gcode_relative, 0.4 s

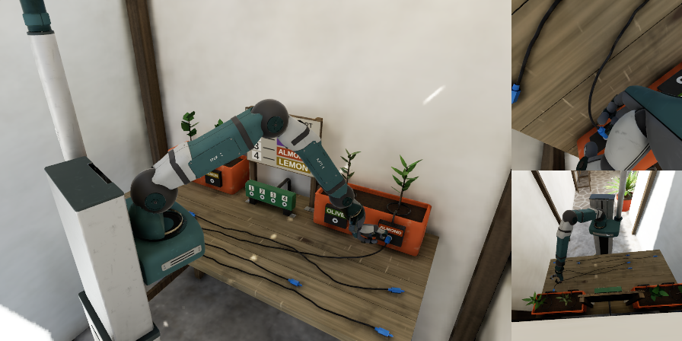R 668 -318 107, 55 -74 -39, 17 56 -81, 19, tips 17 23 106, 17 71 107, 6 44 74. Base. Camera -237 -739 847, 58 67 -46, 75 -66 -1

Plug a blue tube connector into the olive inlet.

G91 G1 X-9.9 Y-14.2 Z-1.3 A7.8 B-6.5 C-13.3 S19.1
